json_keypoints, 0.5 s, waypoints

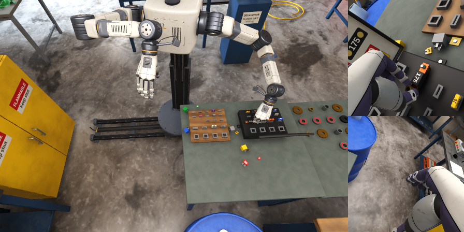R 520 18 1380, 0 0 -100, 100 0 0, 96, tips 15 -12 123, 21 106 124, 4 106 125, -13 107 122, -28 104 102. L 343 574 956, 0 0 -100, -95 32 0, 1, tips 22 -36 124, 16 -59 125, 7 -44 65, -9 -40 58, -22 -39 53. Base. Camera 1008 240 2019, -48 -14 -86, -22 98 -4
{"right": {"points": [520.1, 17.7, 1499.9, 462.1, 17.9, 1379.9, 578.1, 17.8, 1379.9], "thumb": [15.0, -12.0, 123.1], "index": [21.1, 105.6, 124.2], "middle": [4.0, 106.3, 125.3], "ring": [-12.5, 106.7, 121.6], "little": [-28.1, 104.4, 102.2]}, "left": {"points": [342.8, 573.4, 1076.0, 333.4, 577.2, 956.0, 353.1, 570.5, 956.0], "thumb": [21.5, -35.5, 124.1], "index": [15.7, -58.7, 125.5], "middle": [6.8, -43.9, 65.4], "ring": [-9.0, -39.5, 58.0], "little": [-21.6, -39.4, 52.5]}, "base": [0.0, 0.0, 0.000]}

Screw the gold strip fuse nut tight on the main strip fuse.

{"right": {"points": [520.6, 18.7, 1499.7, 462.6, 18.8, 1379.7, 578.6, 18.7, 1379.7]}, "left": {"points": [343.2, 574.3, 1076.7, 327.8, 570.2, 956.8, 357.3, 578.3, 956.6], "thumb": [15.1, -28.7, 124.2], "index": [14.8, -64.9, 125.5], "middle": [5.9, -43.8, 71.6], "ring": [-10.3, -40.5, 64.7], "little": [-21.7, -39.4, 57.8]}, "base": [0.0, -0.1, 0.000]}
